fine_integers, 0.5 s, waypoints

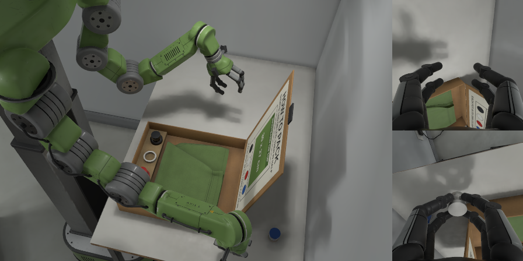R 592 -246 71, 4 19 -98, -98 18 0, 13, tips 19 -15 146, 18 14 146, -18 14 146, -18 -15 146. L 483 307 191, 47 0 -88, 88 -11 47, 59, tips 19 38 147, 18 -37 146, -18 -37 147, -18 37 147. Base. Camera 575 -666 1220, -14 58 -80, 97 23 0
59157,-24611,7126,-19085,22972,1830,1284,1870,-1468,14585,1842,1416,14614,-1842,1410,14610,-1842,-1492,14583,48338,30739,19068,20645,18451,5085,5864,1867,3752,14657,1842,-3712,14640,-1842,-3717,14666,-1842,3748,14656,0,0,0

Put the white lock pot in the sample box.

53494,-23490,11214,-16816,24609,1581,0,1830,-465,14182,1842,-24,14005,-1842,-95,13994,-1842,-59,13994,48333,30745,19071,20646,18451,5087,5821,1867,3755,14659,1842,-3680,14637,-1842,-3784,14659,-1842,3715,14653,-7,-1,0
